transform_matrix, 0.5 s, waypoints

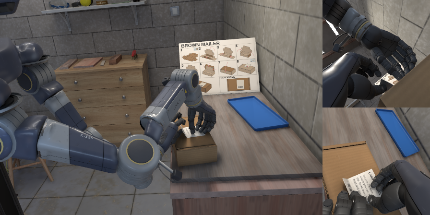R 604 17 921, -17 2 -99, 86 50 -13, 15, tips 15 31 124, 21 61 125, 4 60 124, -13 62 122, -28 65 109. L 544 21 937, 60 74 -30, -36 -9 -93, 23, tips 21 -36 126, 23 -68 125, 4 -80 125, -13 -81 122, -28 -82 109. Base. Camera 326 -770 1390, 18 89 -41, 97 -24 -9
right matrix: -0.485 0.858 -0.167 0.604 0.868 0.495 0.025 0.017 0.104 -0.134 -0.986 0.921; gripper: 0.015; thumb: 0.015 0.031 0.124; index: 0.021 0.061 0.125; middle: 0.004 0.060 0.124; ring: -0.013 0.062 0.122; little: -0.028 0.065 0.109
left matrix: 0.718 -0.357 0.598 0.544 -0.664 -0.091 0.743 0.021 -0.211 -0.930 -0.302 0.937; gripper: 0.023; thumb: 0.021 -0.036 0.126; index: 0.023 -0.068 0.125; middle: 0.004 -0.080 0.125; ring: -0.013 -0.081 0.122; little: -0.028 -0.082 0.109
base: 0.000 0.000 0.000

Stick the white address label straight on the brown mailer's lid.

right matrix: -0.483 0.858 -0.175 0.604 0.870 0.493 0.020 0.015 0.104 -0.142 -0.984 0.916; gripper: 0.019; index: 0.021 0.063 0.125; middle: 0.004 0.068 0.127
left matrix: 0.719 -0.355 0.597 0.521 -0.663 -0.092 0.743 0.018 -0.209 -0.930 -0.301 0.942; gripper: 0.036; thumb: 0.017 -0.025 0.126; index: 0.024 -0.071 0.124
